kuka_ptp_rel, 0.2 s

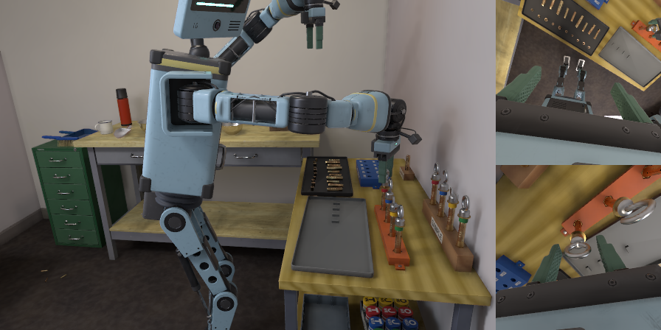R joints 98 36 -92 65 89 -84 71, 590 -298 138, 0 0 -100, -67 -74 0, 55. L joints 143 4 -93 55 124 -112 57, 453 26 537, 1 0 -100, 0 -100 0, 110. Torso joints 497. Base. Camera 71 -1334 558, 8 95 -31, 99 -10 -6

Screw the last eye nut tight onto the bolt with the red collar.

R: PTP_REL {A1 -0.24, A2 -0.06, A3 0.38, A4 -0.14, A5 -0.27, A6 -0.03, A7 -23.94}
L: PTP_REL {A1 -0.01, A2 -0.05, A3 -0.01, A4 -0.09, A5 -0.02, A6 -0.02, A7 -0.04}
